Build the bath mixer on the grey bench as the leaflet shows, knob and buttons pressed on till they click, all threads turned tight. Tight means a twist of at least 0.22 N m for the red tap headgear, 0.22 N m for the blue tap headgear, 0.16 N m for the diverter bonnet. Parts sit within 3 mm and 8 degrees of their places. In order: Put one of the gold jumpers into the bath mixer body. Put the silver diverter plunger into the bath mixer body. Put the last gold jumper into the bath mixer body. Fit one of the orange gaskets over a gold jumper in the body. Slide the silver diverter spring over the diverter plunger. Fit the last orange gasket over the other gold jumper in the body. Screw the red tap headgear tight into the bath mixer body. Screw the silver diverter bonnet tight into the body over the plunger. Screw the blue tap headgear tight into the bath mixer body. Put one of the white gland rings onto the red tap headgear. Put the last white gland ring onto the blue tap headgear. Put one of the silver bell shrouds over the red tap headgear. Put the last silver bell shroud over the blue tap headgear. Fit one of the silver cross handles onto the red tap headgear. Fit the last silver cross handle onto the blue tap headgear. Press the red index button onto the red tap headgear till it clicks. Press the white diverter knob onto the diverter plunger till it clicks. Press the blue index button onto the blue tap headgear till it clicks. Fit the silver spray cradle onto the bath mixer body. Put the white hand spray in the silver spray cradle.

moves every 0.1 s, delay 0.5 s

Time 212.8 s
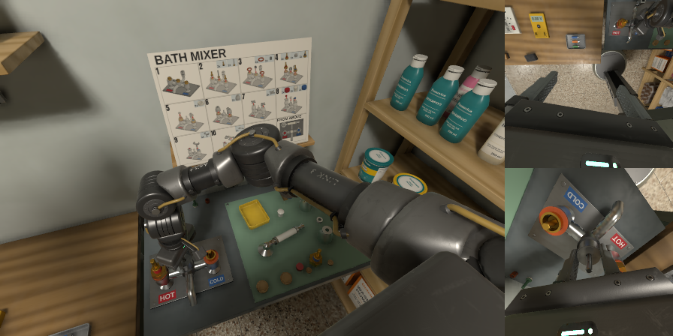C544 R449668326500600500451500413038e502575339 L398560274500600500600500508110e374484215 E473543

hold
R499500499500500500510
R499500499500500500508
hold
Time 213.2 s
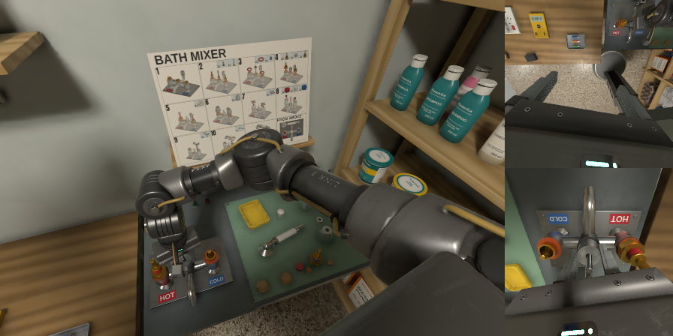C544 R449668326500600500414500450038e503577339 L398560274500600500600500508110e374484215 E473543

R499500499500499500500
R500500500500498500500
R501500500500481500500
R501500501500460500500e495488501
R501499500500448500500
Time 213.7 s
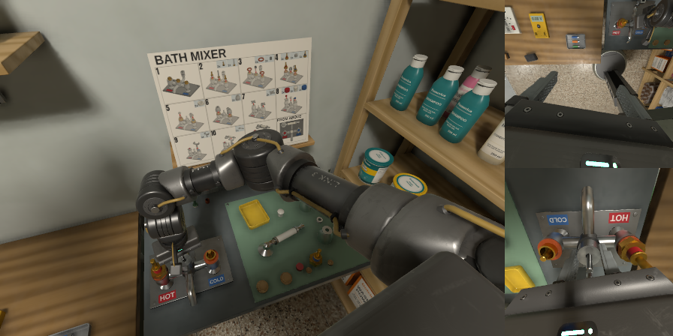C543 R449668326500600500413500450046e503578339 L398561274500600500600500508110e374484215 E473543

R500499500500445500500
R500500500500445500500
R500500500500445500500e492484499
R501500500500445500500
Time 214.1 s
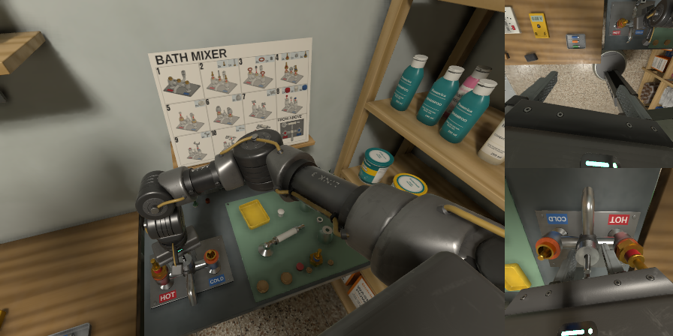C543 R449668326500600500425500434046e503575339 L398561274500600500600500508110e374484215 E473543

R500499500500445500500
R500499500500445500500
R500500500500445500500e491483496
R501500500500445500500
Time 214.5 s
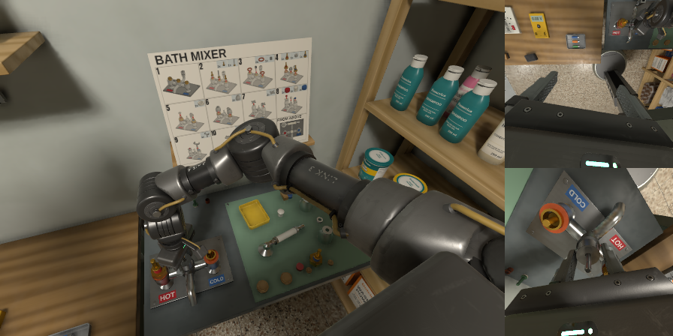C543 R449668326500600500496500400046e500569339 L398561274500600500600500508110e374484215 E473543

R500499500500445500500e494490497
R500500500500445500500
R500500500500446500500e499498499
R501500500500445500500e502502501
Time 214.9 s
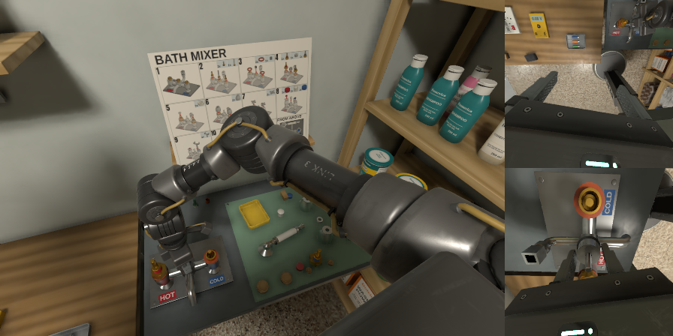C543 R449668326500600500571500429046e497563338 L398560274500600500600500508110e374484215 E473543

R501500500500445500500e501503501
R500500500500445500500e498500499
R500500500500445500500e501500500
R500500500500445500500e501499500
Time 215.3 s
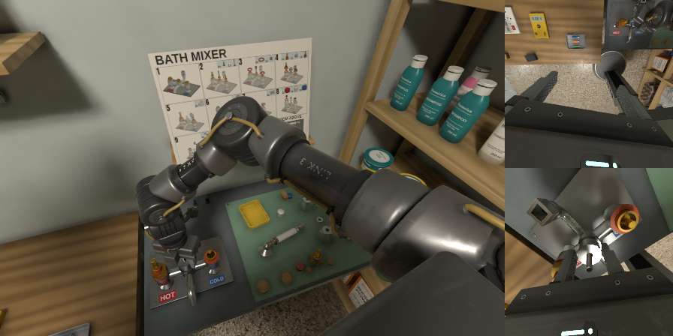C543 R449668326500600499600500504046e495559337 L398561274500600500600500508110e374484215 E473543

R500500500500445500500e500500500
R500499500500445500500e500500500
R500500500500445500500e500501500
R500500500500445500500e498498499
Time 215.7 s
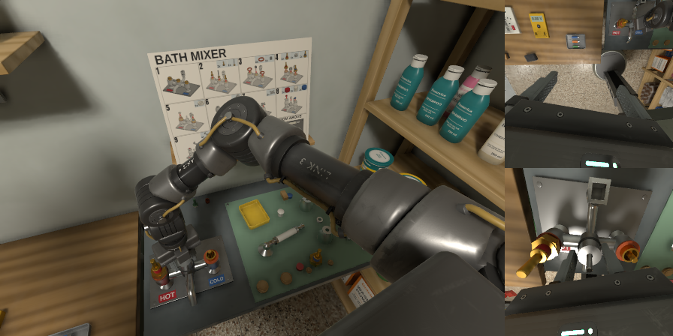C543 R449668326500600500558500582046e495560337 L398561274500600500600500508110e374484215 E473543

R500500500500445500500e500500500
R500499500500445500500e501501501
R501500500500446500500e501501501
R500500500500445500500e500499500
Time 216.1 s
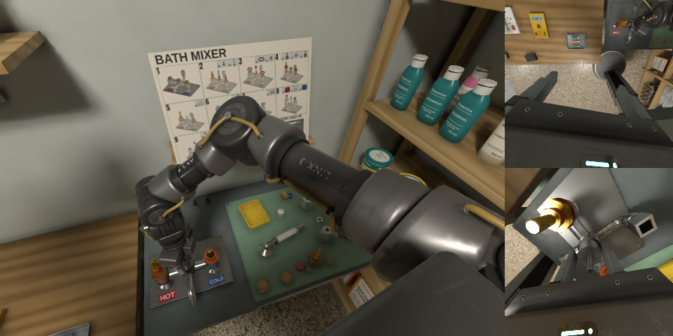C543 R449668326500600500479500598046e495560337 L398561274500600500600500508110e374484215 E473543

R500500500500446500500
R500500499500463499500
hold
R500500500500498500500
